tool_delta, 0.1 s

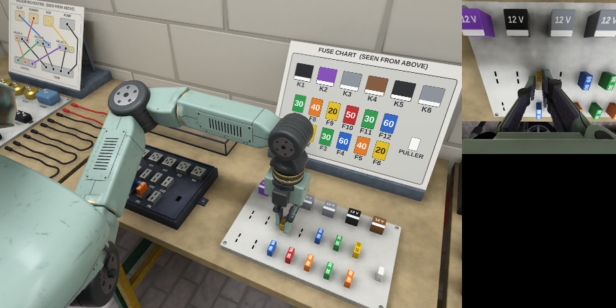R 91 650 509, 0 100 -1, 89 0 -46, 11. Base. Camera 675, -3 65 76, 100 5 0

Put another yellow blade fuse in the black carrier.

R500500494500500500489 B500500500
